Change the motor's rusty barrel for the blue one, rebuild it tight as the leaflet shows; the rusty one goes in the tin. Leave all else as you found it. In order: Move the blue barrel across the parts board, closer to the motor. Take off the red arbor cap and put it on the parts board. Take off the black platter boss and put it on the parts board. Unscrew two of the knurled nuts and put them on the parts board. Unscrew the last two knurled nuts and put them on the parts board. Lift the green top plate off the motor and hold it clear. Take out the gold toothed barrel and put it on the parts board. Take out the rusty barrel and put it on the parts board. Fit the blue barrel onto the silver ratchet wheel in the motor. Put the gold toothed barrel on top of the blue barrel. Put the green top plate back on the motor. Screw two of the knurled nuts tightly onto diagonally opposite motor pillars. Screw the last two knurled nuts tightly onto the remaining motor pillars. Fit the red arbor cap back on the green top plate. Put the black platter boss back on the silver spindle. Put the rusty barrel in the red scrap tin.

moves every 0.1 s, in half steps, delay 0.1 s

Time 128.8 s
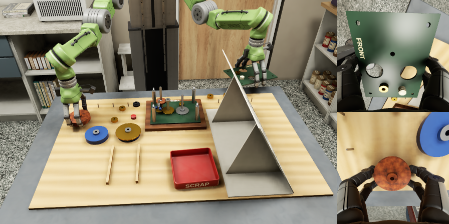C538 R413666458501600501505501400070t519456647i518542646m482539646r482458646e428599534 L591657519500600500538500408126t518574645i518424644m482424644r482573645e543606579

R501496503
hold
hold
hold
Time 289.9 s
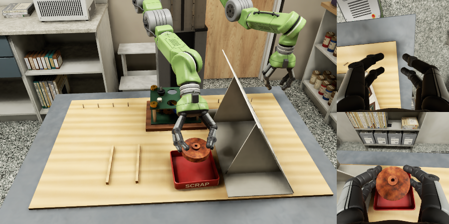C538 R521643393509564424401500488046t519469647i518531647m482546648r482454648e491594515 L612654495500600500600500492040t519528646i518472647m482472646r482528647e579599565

R497578509
R498560506
R498546506
R499528504501500498500
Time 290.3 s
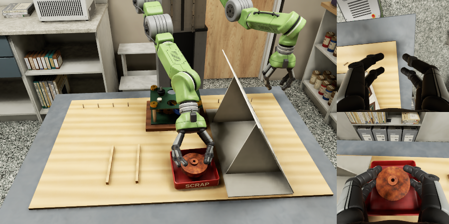C538 R521659394509564424401500488046t519469647i518531647m482546648r482454648e491599513 L612654495500600500600500492040t519528646i518472647m482472646r482528647e579599565

R499518504
R499508504
hold
hold
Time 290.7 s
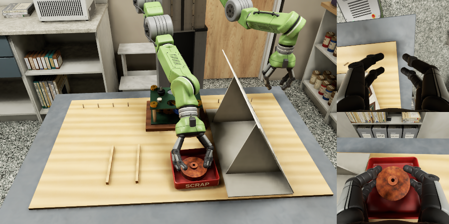C538 R521663394509564424401501488046t519469647i518531647m482546648r482454648e492599512 L612654495500600500600500492040t519528646i518472647m482472646r482528647e579599565

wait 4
Rt500492500i500508500m500455488r500545488
Rt500486500i500514500m500460490r500540490
Rt500482500i500518500m500465493r500535493
Rt500484500i500517500m500469495r500530495
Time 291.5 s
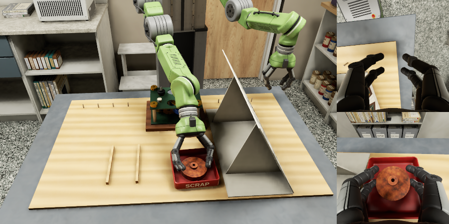C538 R521663394509565424401501488059t519462647i518537647m482546648r482454648e492599512 L612654495500600500600500492040t519528646i518472647m482472646r482528647e579599565

Rm500471495r500529495
Rm500472495r500528495
Rm500474496r500526496
Rm500475496r500525496
Rm500477496r500523496
Rm500478497r500522496
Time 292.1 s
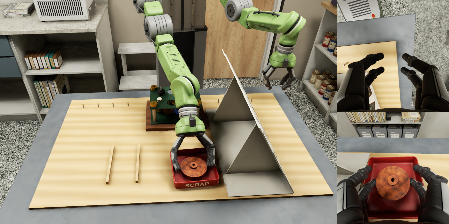C538 R521663394509565424401501488091t519446647i518553647m482546648r482454648e492599512 L612654495500600500600500492040t519528646i518472647m482472646r482528647e579599565

Rm500479497r500520496
Rm500481497r500519497
Rm500482497r500517497
Rm500484497r500516497
Rm500485498r500514498
Rm500486498r500513498
Rm500488498r500511498
Rm500489498r500510498
Rm500491498r500509498
Rm500492498r500507498
Rm500494498r500506498
Rm500495499r500504499
Rm500496499r500503499
Rm500498499r500501499
Rm500499499r500500499
Rm500500499r500499499
Rm500502499r500497498
Rm500503499r500496498
Rm500504498r500494498
Rm500506498r500493498
Rm500507498r500492498
Rm500509498r500490498
Rm500510498r500489498
Rm500511497r500488497
Rm500513497r500486497
Rm500514497r500485497
Rm500515497r500484497
Rm500516496r500482496
Rm500518496r500481496
Rm500519496r500480496
Rm500520495r500479495
Rm500521495r500477495
Rm500522495r500476494
Rm500524494r500475494
Rm500525494r500474493
Rm500526493r500473493
Rm500527493r500472492
Rm500528492r500470492
Rm500529492r500469491
Rm500531492r500468491
Rm500532491r500467490
R501496504m500533490r500466490
R499490504m500533490r500465489
R499476504m500534489r500464489
R499458504m500535489r500463488
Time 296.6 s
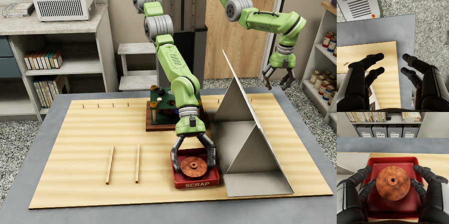C538 R521663394509565425401501488091t519446647i518553647m482548648r482452648e492599512 L612654495500600500600500492040t519528646i518472647m482472646r482528647e579599565

R497432503m500536488r500462488
R492412504m500537488r500461487
R476400506m500538487r500460486
R459408515m500508497r500494498
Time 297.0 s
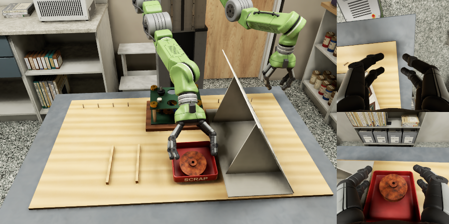C538 R520647394510564424401501488092t519446647i518553647m482575641r482424641e490598515 L612654495500600500600500492040t519528646i518472647m482472646r482528647e579599565

R447416517m500480507r500522508
R443424516m500474509r500526509
R450440514m500479506r500520506
R462456512r500511502
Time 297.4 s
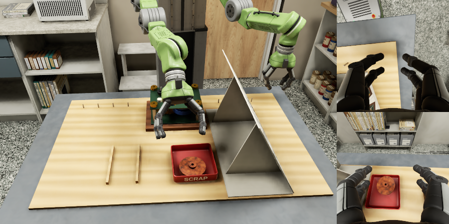C538 R509630398510564424401501488092t519446647i518553647m482562645r482439645e486595520 L612654495500600500600500492040t519528646i518472647m482472646r482528647e579599565

R478476507
R492492504
hold
Rm500499500
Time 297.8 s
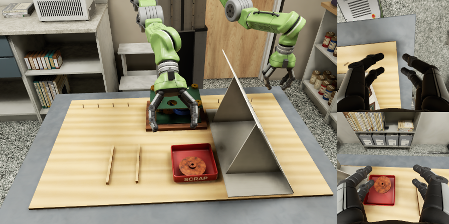C538 R505626399509564424401501488092t519446647i518553647m482555646r482446646e484593522 L612654495500600500600500492040t519528646i518472647m482472646r482528647e579599565

hold
R499498504
hold
hold
hold
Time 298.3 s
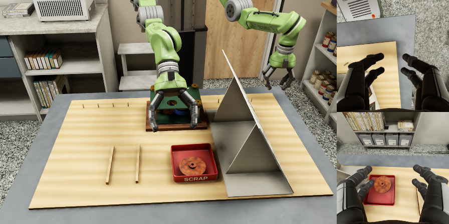C538 R505626399509565424401500488092t519446647i518553647m482554646r482446646e484593522 L612654495500600500600500492040t519528646i518472647m482472646r482528647e579599565

hold
hold
hold
hold
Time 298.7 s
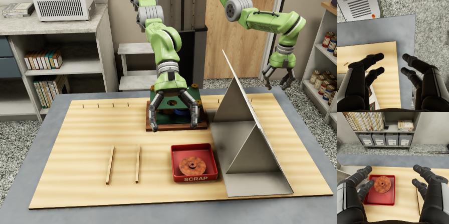C538 R505626399509565424401500488092t519446647i518553647m482554646r482446646e484593522 L612654495500600500600500492040t519528646i518472647m482472646r482528647e579599565

hold
hold
hold
hold
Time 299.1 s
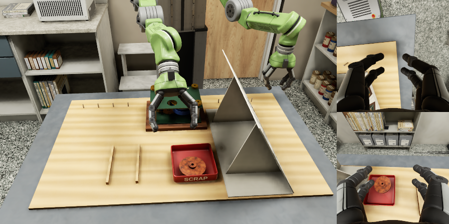C538 R505626399509565424401500488092t519446647i518553647m482554646r482446646e484593522 L612654495500600500600500492040t519528646i518472647m482472646r482528647e579599565

done
